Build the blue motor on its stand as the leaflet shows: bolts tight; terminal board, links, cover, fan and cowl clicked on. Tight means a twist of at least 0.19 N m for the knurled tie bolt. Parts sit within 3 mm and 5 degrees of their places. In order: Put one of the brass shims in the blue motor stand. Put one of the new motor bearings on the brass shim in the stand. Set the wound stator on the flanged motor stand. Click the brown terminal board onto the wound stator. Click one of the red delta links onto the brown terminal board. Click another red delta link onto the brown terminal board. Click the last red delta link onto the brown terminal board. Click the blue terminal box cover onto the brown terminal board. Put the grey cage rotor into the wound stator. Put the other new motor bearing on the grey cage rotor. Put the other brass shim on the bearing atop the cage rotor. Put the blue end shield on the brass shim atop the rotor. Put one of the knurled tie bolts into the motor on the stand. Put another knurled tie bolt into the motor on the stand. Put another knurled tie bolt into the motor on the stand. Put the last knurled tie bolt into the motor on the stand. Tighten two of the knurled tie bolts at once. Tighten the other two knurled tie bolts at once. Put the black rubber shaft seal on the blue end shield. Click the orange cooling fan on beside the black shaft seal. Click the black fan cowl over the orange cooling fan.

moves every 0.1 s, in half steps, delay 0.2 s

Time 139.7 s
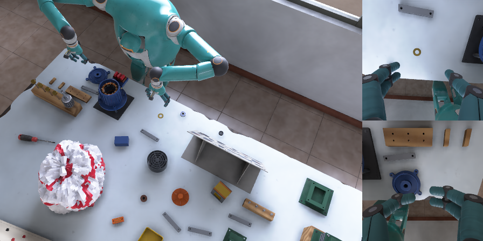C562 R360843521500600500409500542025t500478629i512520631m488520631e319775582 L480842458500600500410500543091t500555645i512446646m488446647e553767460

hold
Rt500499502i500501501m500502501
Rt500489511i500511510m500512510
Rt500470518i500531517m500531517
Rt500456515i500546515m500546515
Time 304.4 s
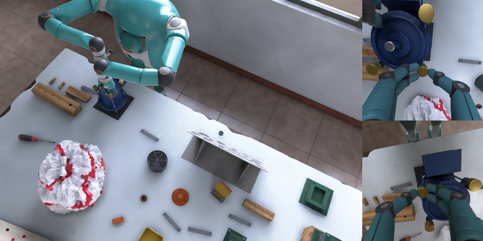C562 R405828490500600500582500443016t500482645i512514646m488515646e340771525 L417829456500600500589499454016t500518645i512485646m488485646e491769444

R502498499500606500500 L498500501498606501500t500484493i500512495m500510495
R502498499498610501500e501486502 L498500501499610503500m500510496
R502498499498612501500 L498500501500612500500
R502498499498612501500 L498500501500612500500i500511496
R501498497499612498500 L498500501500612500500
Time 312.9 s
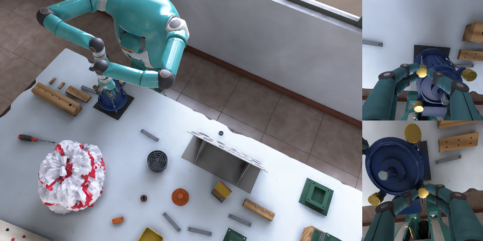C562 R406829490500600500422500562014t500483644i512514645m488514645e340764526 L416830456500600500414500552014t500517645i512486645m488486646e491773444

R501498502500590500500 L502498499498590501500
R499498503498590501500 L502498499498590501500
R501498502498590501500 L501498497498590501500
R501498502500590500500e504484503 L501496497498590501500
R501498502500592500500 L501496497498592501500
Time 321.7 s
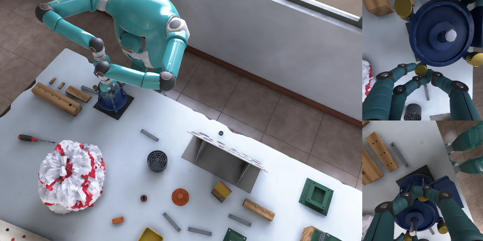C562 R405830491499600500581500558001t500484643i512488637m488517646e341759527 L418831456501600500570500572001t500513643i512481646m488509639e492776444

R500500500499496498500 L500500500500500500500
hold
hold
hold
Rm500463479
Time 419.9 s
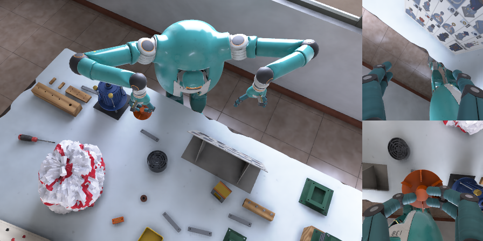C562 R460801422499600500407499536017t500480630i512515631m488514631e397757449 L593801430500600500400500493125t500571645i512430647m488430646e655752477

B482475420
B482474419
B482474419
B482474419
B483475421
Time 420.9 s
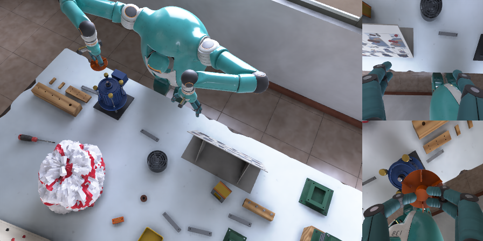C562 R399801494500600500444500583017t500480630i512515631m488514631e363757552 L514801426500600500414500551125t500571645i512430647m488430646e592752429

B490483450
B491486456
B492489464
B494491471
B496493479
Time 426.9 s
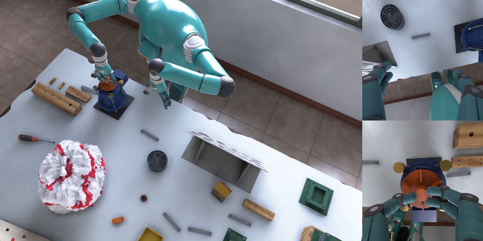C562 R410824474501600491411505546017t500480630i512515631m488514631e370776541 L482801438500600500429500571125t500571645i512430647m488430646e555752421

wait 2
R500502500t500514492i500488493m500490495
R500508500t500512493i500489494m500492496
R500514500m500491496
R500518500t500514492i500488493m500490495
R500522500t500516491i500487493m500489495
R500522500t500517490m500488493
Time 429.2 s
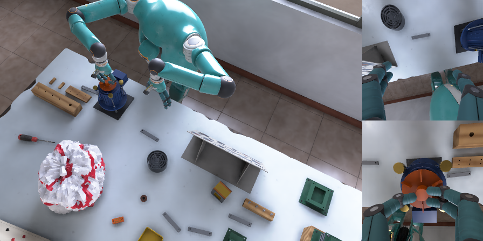C562 R410824474501600492411505546017t500480630i512515631m488514630e370776541 L482801438500600500429500571125t500571645i512430647m488430646e555752421

R500496500t500514491i500488493m500489494
Rt500516490i500487493m500488493
Ri500486493m500487493
Ri500486492
hold
Rt500513492i500489494m500490494
Rt500505497i500496498m500497498
R500496500t500499500i500501500m500501500
R500494500t500498500i500502500m500502500
Rt500496500i500504500m500504500
Rt500495500i500505500m500505500
Rt500497500i500505500m500506500
Rt500500499
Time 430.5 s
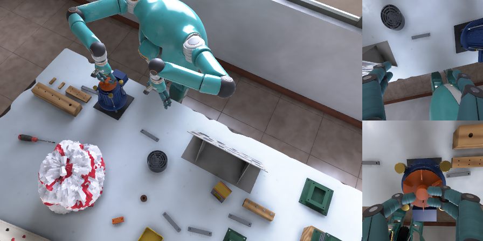C562 R410823474501600491411505546022t500478630i512517631m488516631e370775541 L483801438500600500429500571125t500571645i512430647m488430646e555752421

Ri500502499
R500500500t500499499i500503499m500503499
R500490500t500497500i500504500m500504500 L500506492
R500478500i500504500 L500514480
R499460504 L502528462
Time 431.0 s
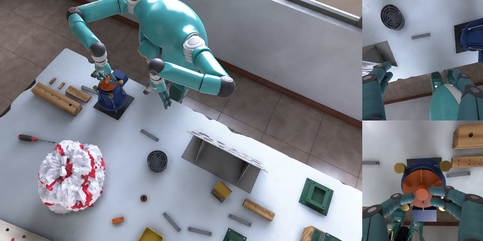C562 R410823474501600492411505546029t500476629i512522631m488522631e370776541 L482801438500600500429500571125t500571645i512430647m488430646e555752421

R494448514m500501500 L502542445
R480460548503502500500 L500554426
R468484582506504500500 L501564415
R461508597 L501568409
R461526600504502499500 L501570407
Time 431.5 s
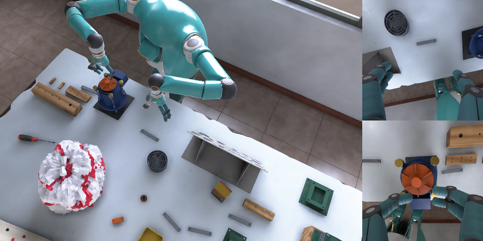C562 R407813481501600492412504547034t500474630i512525631m488525631e368770545 L483812423500600501429500570125t500571645i512430647m488430646e557755421

R463542596506502500500 L501570404
R465552590506502500500 L501570404
R467560586506502500500 L499570405496500501500
R467564586 L499572408e470528484
R467564583503502500500 L501574412
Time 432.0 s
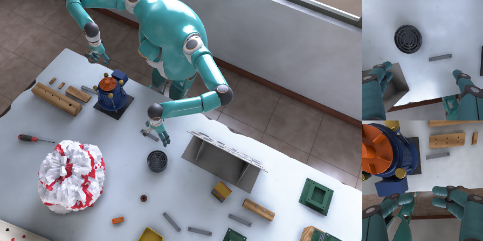C562 R397823507501600496413502549034t500473630i512525631m488525631e362773572 L483832397501600501429499571125t500571645i512430647m488430646e554763418

R468562579504504499500 L501576421
R474554568 L499576448
R480542554503502500500 L499570476
R487528538 L499552493
R491518523501500501500 L500532497
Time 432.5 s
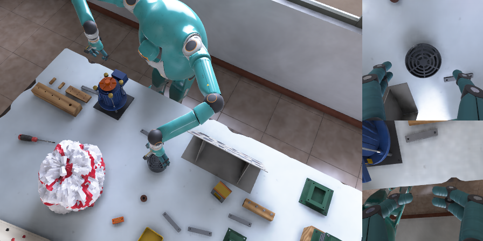C562 R389839528501600499414501551034t500473630i512525631m488525631e365776598 L483852378500600500429500571125t500571645i512430647m488430646e546773414

R496508510501500501500 L500516500
L499506501
hold
hold
hold
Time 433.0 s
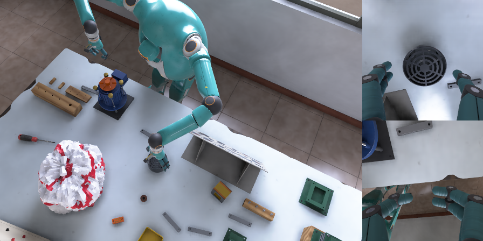C562 R388843533500600500414500552034t500473630i512525631m488525631e366775604 L483858378500600500429500571125t500571645i512430647m488430646e545776414

hold
L500506503
L500514506
L500524508
L499530507
L500532503
L501532501
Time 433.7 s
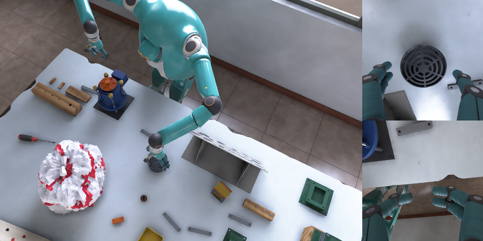C562 R388843533500600500415500552034t500473630i512525631m488525631e366775603 L483861379500600500429500571125t500571645i512430647m488430646e544778413

L500526500
L500520500
hold
hold
Lt500495500i500504500m500505500
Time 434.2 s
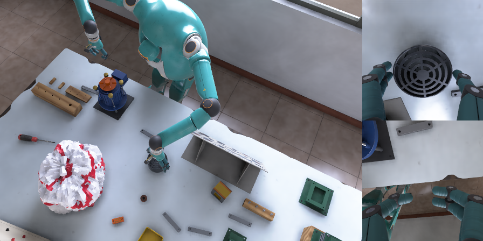C562 R388843533500600500414500552034t500473630i512525631m488525631e366775603 L483869379500600500429500571125t500571645i512430647m488430646e543781413

L500500500t500487500i500512500m500513500
Li500512500
Lt500491500i500511500m500512500
Lt500502500i500499500m500501500
Lt500488503i500511502m500512502
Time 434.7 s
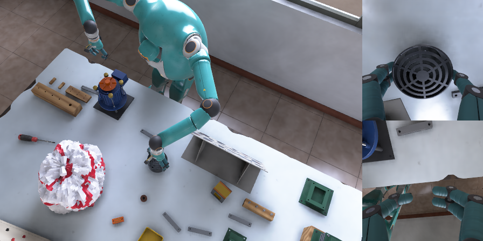C562 R388843533500600500415500552034t500473630i512525631m488525631e366775603 L483869379500600500429500571104t500562645i512440647m488440646e543781413

Lt500469502i500524501m500525501
Lt500454498i500536499m500536499
hold
Lt500453494i500538497m500538497
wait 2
Lm500539497
hold
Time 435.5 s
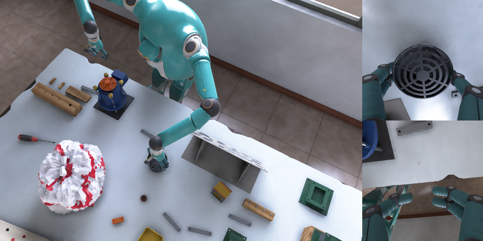C562 R388843533500600500415500552034t500473630i512525631m488525631e366775603 L483869379500600500429500571101t500560646i512442647m488442647e543781413

hold
L500490500t500456495i500537497m500537497
L500476500
L500454500500498500500t500457496i500536497
L500436500501496499500t500458497i500535498m500536498
L497412503501494501500t500459497m500535498
L491396511500494500500i500534498m500534498e513450507
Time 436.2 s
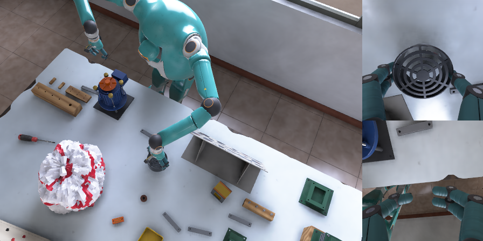C562 R388843533500600500415500552034t500473630i512525631m488525631e366775603 L483864379500600500429500570101t500560646i512442647m488442647e544779413

L476396532500494500500t500460497e501452504
L459408552500492500500t500460498i500533499
L446430570501492499500
L437440579501492499500
L434450587501494499500
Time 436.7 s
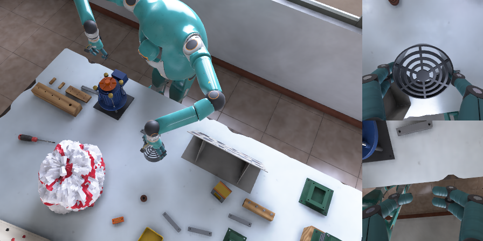C562 R388843533500600500414500552034t500473630i512525631m488525631e366775603 L478839386500600499425500566101t500560646i512442647m488442647e546768415

L433454589500494500500
L432456587500494500500e443486494
L432456587501494501500e435482497
L432456587503494500500e429480500
L433456589501494499500
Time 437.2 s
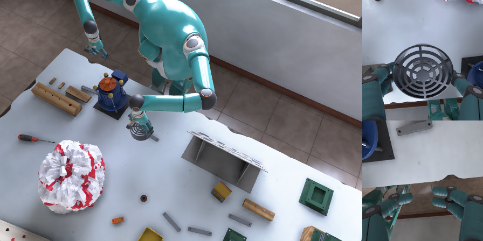C562 R388843533500600500415500552034t500473630i512525631m488525631e366775603 L460824409500600499420501561101t500560646i512442647m488442647e535764413

L432456590500492500500
L432456590501492501500
L432460587501494501500
L430464589500494500500
L430472591500494500500
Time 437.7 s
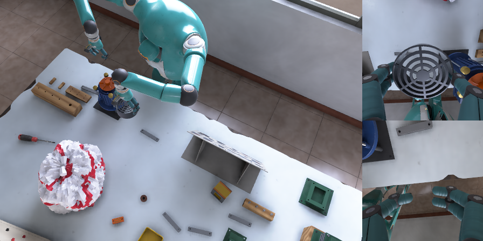C562 R388843533500600500415500552034t500473630i512525631m488525631e366775603 L441812434500600499416501555101t500560646i512442647m488442647e513759415

L429480593500494500500e406478542
L429488593500494500500
L430494591501494501500
L440500579501494501500
L452506562500494500500
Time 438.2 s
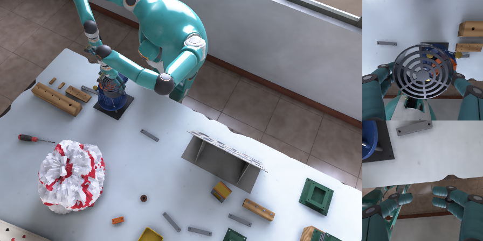C562 R388843533500600500415500552034t500473630i512525631m488525631e366775603 L422805459501600498413502550101t500560646i512442647m488442647e488753425

L471512537
L487516515
L497512503
hold
hold
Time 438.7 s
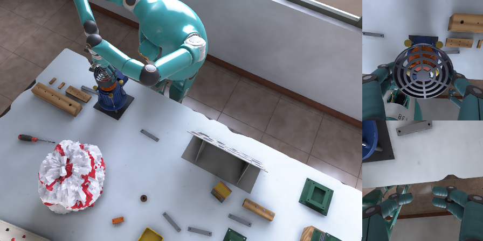C562 R388843533500600500414500552034t500473630i512525631m488525631e366775603 L411808473501600498411502546101t500560646i512442647m488442647e474754435

hold
L500506500
L500516500
L500528500
L500538500
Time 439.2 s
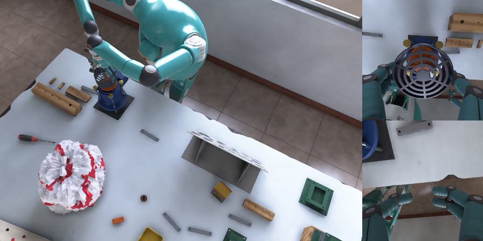C562 R388843533500600500415500552034t500473630i512525631m488525631e366775603 L411810473500600498412501547101t500560646i512442647m488442647e474755434

L501544501499498501500
L503542500
L500532500
L500520500
L500508500
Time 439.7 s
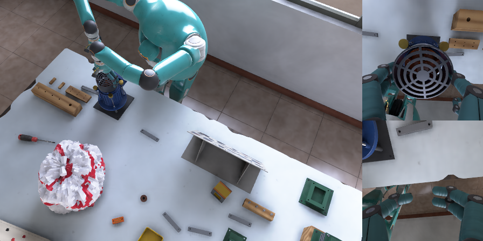C562 R388843533500600500415500552034t500473630i512525631m488525631e366775603 L411820473500600498411501546101t500560646i512442647m488442647e474760433

L500502500
hold
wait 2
L501498501500502500500
L501500501
L500504500
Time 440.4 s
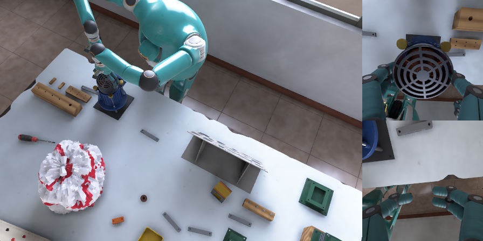C562 R388843533500600500415500552034t500473630i512525631m488525631e366775603 L411822473500600498411501546101t500560646i512442647m488442647e474761433

L500508500
L500508500
L500508500
L500506500
L500506500
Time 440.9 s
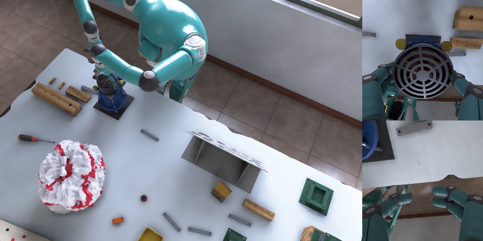C562 R388843533500600500415500552034t500473630i512525631m488525631e366775603 L411823473500600498412501547101t500560646i512442647m488442647e473762433

L500506500
L500508500
L500510500
L500500500
hold
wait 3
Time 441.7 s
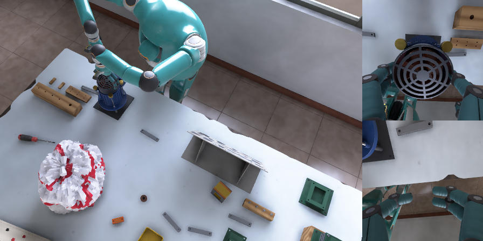C562 R388843533500600500415500552034t500473630i512525631m488525631e366775603 L411824473500600498412501547101t500560646i512442647m488442647e473763433

hold
L500502500
L500508500
L500514500
L500518500
L500522500501500499500
hold
L501524499
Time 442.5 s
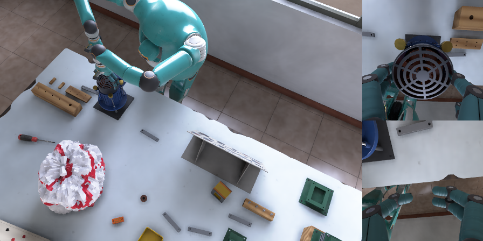C562 R388843533500600500414500552034t500473630i512525631m488525631e366775603 L411824473499600498412501547101t500560646i512442647m488442646e473763433

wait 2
L501516501
L501508501
L501502501
L501498501
L501498501
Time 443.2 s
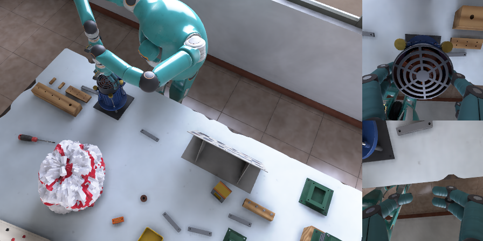C562 R388843533500600500415500552034t500473630i512525631m488525631e366775603 L411824473500600498412501547101t500560646i512442647m488442646e473763433

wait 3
Lt500470500i500525500m500525500
L500496500t500490501i500508501m500509501
Lt500501500i500499500m500499500
L501494501t500502500i500498500m500498500
Lt500503500i500497500m500497500
L500498500t500503500i500496500m500496500
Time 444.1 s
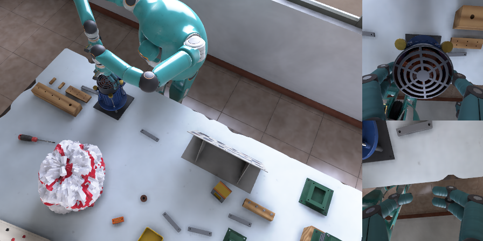C562 R388842533500600500415500552034t500473630i512525631m488525631e366775604 L411824473500600498412501547103t500562645i512441647m488441646e474763433

Lt500504500i500495500m500496500
Lt500502500i500498500
Lt500499500
hold
L500494500t500503500i500496500m500496500
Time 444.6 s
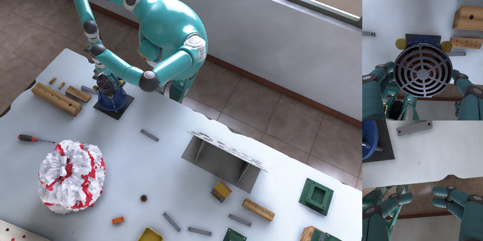C562 R388843533500600500415500552034t500473630i512525631m488525631e366775603 L411823473500600498412501547113t500566645i512436647m488436646e474762433

L500484500
L500464500
L500442500
L524442487
L565464466
L595484451
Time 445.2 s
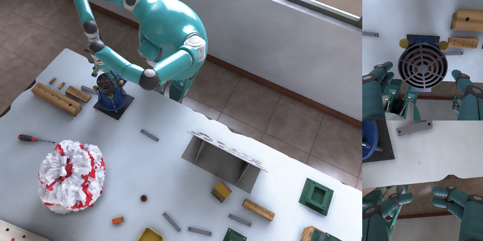C562 R388843533500600500415500552034t500473630i512525631m488525631e366775603 L412815473500600498412501547120t500569645i512432647m488432646e474758433

L606498446
L608510447
L604522448501500499500
L599536450e612512465
L598550451
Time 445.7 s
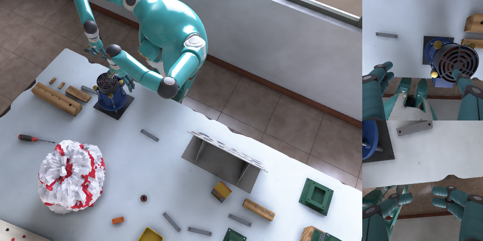C562 R388843533500600500415500552034t500473630i512525631m488525631e366775604 L435811461499600498411500547120t500569645i512432647m488432646e497756420

L592560454501500499500
L588566455
L585568458
L585568458
L577564461
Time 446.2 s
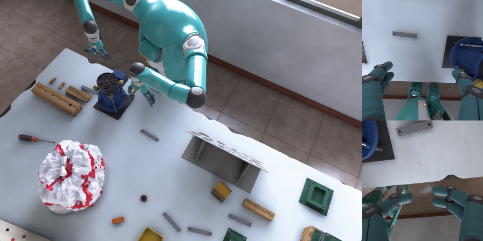C562 R388843533500600500415500552034t500473630i512525631m488525631e366775604 L462825448499600500412500547120t500569645i512432647m488432646e528762413

L565554466
L550540476
L530526485
L516514490
hold
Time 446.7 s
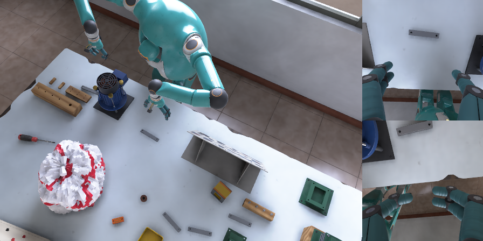C562 R388842533500600500415500552034t500473630i512525631m488525631e366775604 L481841438500600500412500547120t500569645i512432647m488432646e550766416

hold
hold
hold
hold
hold
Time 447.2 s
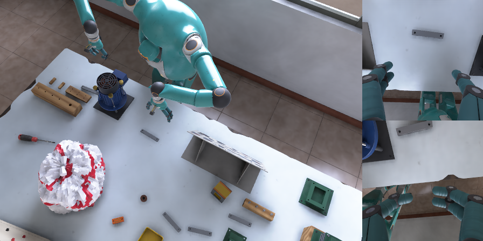C562 R388843533500600500415500552034t500473630i512525631m488525631e366775603 L483843437500600500412500547120t500569645i512432647m488432646e553766417

hold
hold
hold
hold
hold
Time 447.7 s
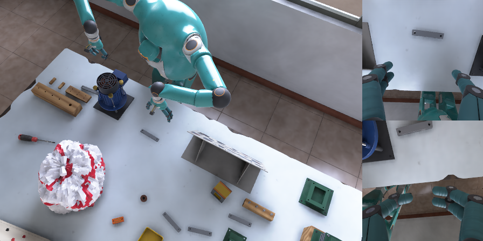C562 R388843533500600500414500552034t500473630i512525631m488525631e366775603 L483843437500600500412500547120t500569645i512432647m488432646e552766417

done
